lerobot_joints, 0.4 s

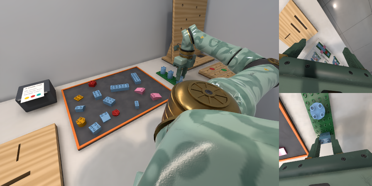R joints 117 136 -85 99 -136 123 -41, 152 -677 48, -1 -1 -100, -64 -77 1, 31. L joints 151 29 -100 98 163 -116 106, 510 110 236, 1 0 -100, 0 100 0, 110. Torso joints 112. Base. Head -73 39. Camera 207 -82 389, 23 -74 -64, -96 -29 0
{"right_j1.pos": 116.6, "right_j2.pos": 136.5, "right_j3.pos": -84.6, "right_j4.pos": 99.2, "right_j5.pos": -135.7, "right_j6.pos": 123.2, "right_j7.pos": -40.6, "right_grip.pos": 28, "left_j1.pos": 150.9, "left_j2.pos": 28.6, "left_j3.pos": -100.2, "left_j4.pos": 97.8, "left_j5.pos": 163.4, "left_j6.pos": -115.9, "left_j7.pos": 106.3, "left_grip.pos": 100, "t1.pos": 111.5, "forward.pos": 0.0, "left.pos": 0.0, "turn_left.pos": 0.0, "pan.pos": -72.9, "tilt.pos": 39.4}

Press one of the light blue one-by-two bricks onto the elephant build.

{"right_j1.pos": 116.6, "right_j2.pos": 136.1, "right_j3.pos": -84.7, "right_j4.pos": 99.1, "right_j5.pos": -135.6, "right_j6.pos": 123.0, "right_j7.pos": -40.3, "right_grip.pos": 1, "left_j1.pos": 150.9, "left_j2.pos": 28.6, "left_j3.pos": -100.2, "left_j4.pos": 97.9, "left_j5.pos": 163.4, "left_j6.pos": -115.9, "left_j7.pos": 106.3, "left_grip.pos": 100, "t1.pos": 111.5, "forward.pos": -0.1, "left.pos": -0.1, "turn_left.pos": 0.0, "pan.pos": -72.9, "tilt.pos": 39.4}
